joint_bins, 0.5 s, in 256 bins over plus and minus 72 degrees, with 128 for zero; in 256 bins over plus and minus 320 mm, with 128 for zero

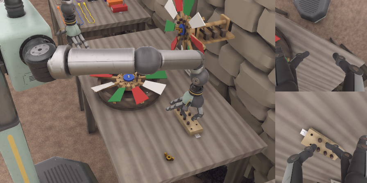R joints 99 39 -129 62 -64 26 -4, 623 -404 76, -3 6 -100, -49 87 7, 23, tips 0 -21 144, 23 101 130, 0 19 146, -23 103 129. L joints 114 74 -119 136 -78 2 74, 362 321 142, 1 -6 -100, -24 97 -6, 65, tips 0 42 145, 23 -103 129, 0 -41 146, -23 -102 129. Torso joints 745. Base. Camera -103 -1148 1049, 40 66 -63, 86 -51 1

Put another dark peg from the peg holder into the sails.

126 128 128 126 129 128 127 46 128 128 128 128 128 128 128 128 128 128 128 128 128 128 128 128 128 128 128 133 128 128 128 128 128 128 128 128 128 128 128 128 128 128 128 128
